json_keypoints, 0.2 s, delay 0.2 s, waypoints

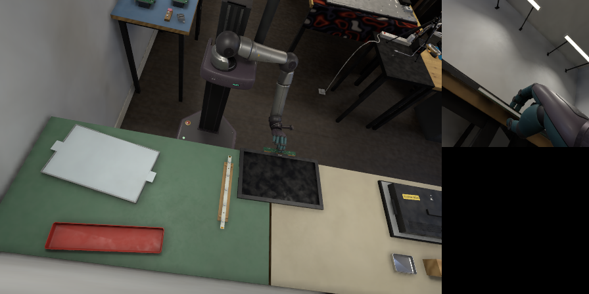R 356 418 854, 93 4 -37, 37 2 93, 21, tips 15 28 124, 23 65 125, 6 65 125, -10 41 64, -21 39 58. Base. Camera 998 1 1922, -48 7 -87, -16 97 16
{"arm": {"points": [245.0, 413.1, 898.6, 348.5, 418.0, 834.7, 363.9, 418.7, 873.2], "thumb": [15.5, 28.2, 124.4], "index": [23.5, 64.8, 125.4], "middle": [6.2, 64.5, 125.0], "ring": [-10.0, 40.9, 64.0], "little": [-21.1, 38.9, 58.2]}, "base": [0.0, 0.0, 0.000]}

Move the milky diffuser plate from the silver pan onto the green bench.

{"arm": {"points": [231.4, 412.6, 898.8, 335.1, 416.8, 835.2, 350.4, 417.3, 873.5], "thumb": [15.4, 28.3, 124.4], "index": [23.5, 64.7, 125.4], "middle": [6.1, 64.0, 125.0], "ring": [-10.0, 40.9, 65.0], "little": [-21.1, 39.0, 59.7]}, "base": [-0.1, -0.5, 0.000]}
